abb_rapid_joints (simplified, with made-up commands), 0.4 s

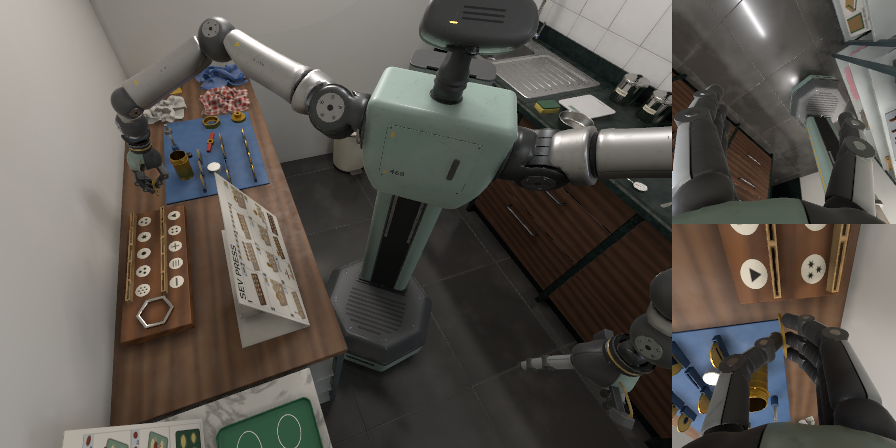R joints 44 113 -80 77 -53 20 117, 190 -813 913, 8 -10 -99, 60 -79 13, 0, tips 0 -9 145, 23 6 147, 0 6 147, -23 7 146. L joints -23 131 17 121 -59 25 -127, 435 372 1035, 0 0 -100, 0 -100 0, 126, tips 0 76 145, 23 -74 147, 0 -74 147, -23 -74 147. Torso joints 736. Base. Camera 730 -34 1706, -59 -16 -79, -32 95 4
T_ROB_R: MoveAbsJ [44.0,112.9,-79.9,77.0,-53.2,19.8,117.3], v10, fine, tool0;
T_ROB_R: g_MoveTo 0.0;
T_ROB_R: Set_thumb [0.0,-9.1,144.7];
T_ROB_R: Set_index [23.0,6.4,146.7];
T_ROB_R: Set_middle [0.0,6.5,146.7];
T_ROB_R: Set_ring [-23.0,6.7,146.4];
T_ROB_L: MoveAbsJ [-23.2,131.0,17.1,121.2,-59.3,25.3,-127.0], v10, fine, tool0;
T_ROB_L: g_MoveTo 126.1;
T_ROB_L: Set_thumb [0.0,75.7,144.9];
T_ROB_L: Set_index [23.0,-74.1,146.5];
T_ROB_L: Set_middle [0.0,-74.1,146.5];
T_ROB_L: Set_ring [-23.0,-74.1,146.5];
Set_torso [735.5];
Set_base [0.0,0.0,0.0];

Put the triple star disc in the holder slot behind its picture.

T_ROB_R: MoveAbsJ [34.9,97.3,-56.1,54.7,-68.5,14.9,106.3], v300, fine, tool0;
T_ROB_R: g_MoveTo 0.1;
T_ROB_R: Set_thumb [0.0,0.5,140.6];
T_ROB_R: Set_index [23.0,1.0,144.6];
T_ROB_R: Set_middle [0.0,1.0,144.6];
T_ROB_R: Set_ring [-23.0,2.2,144.3];
T_ROB_L: MoveAbsJ [-23.0,130.9,17.0,121.3,-59.4,25.3,-127.1], v10, fine, tool0;
Set_base [-0.1,0.0,0.0];
